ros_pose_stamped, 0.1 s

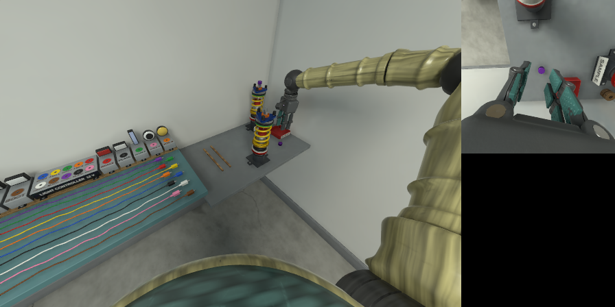R 806 -444 891, 0 -1 -100, 100 9 0, 38. Base. Camera 133 -17 1342, 73 -14 -67, -19 -98 0
pose: {position: {x: 0.8064, y: -0.4439, z: 0.8911}, orientation: {x: 0.675, y: 0.737, z: -0.003, w: 0.003}}
gripper: {position: 0.0380}
base: {forward: 0.0000, left: 0.0000, turn_left: 0.000}

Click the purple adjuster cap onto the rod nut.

pose: {position: {x: 0.8244, y: -0.4665, z: 0.8427}, orientation: {x: 0.675, y: 0.737, z: -0.002, w: 0.006}}
